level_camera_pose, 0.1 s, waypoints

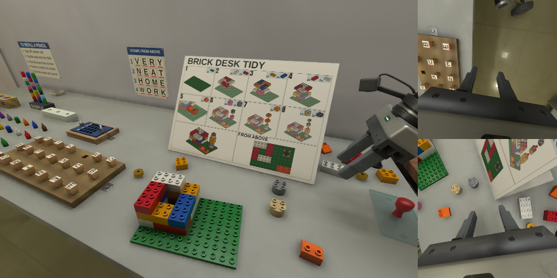R 279 236 309, -40 89 22, 48 0 88, 50. L -379 213 210, 0 100 0, -50 0 -87, 44. Base. Head 0 30. Camera 336, 0 50 87, 100 0 0
R570559327460589522548500588050 L405553302500600500450500413044 B500500500 E500500

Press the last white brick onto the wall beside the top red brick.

R587569346462589525555500584050 L405553302500600500449500414045 E495498
